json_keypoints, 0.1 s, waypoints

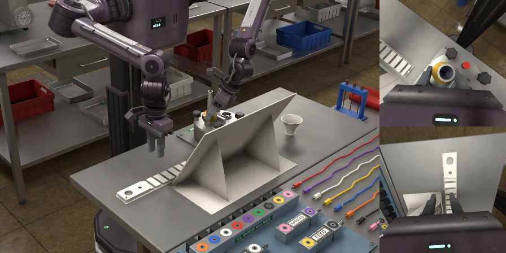R 495 -333 154, 1 0 -100, -100 -1 -1, 34. L 382 5 122, -41 -28 -87, -55 84 -1, 52. Base. Camera 1596 -1193 1013, -65 59 -49, 67 75 1
{"right": {"points": [494.0, -332.6, 273.6, 521.6, -332.5, 153.8, 468.1, -333.1, 153.4]}, "left": {"points": [431.4, 38.5, 225.7, 362.0, 35.5, 121.4, 401.3, -24.8, 121.8]}, "base": [0.0, 0.0, 0.000]}

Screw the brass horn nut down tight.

{"right": {"points": [494.9, -333.7, 272.9, 521.9, -333.6, 153.0, 468.3, -333.9, 152.9]}, "left": {"points": [430.9, 37.9, 224.9, 359.3, 36.9, 121.1, 402.5, -27.7, 121.1]}, "base": [0.5, 0.0, 0.000]}
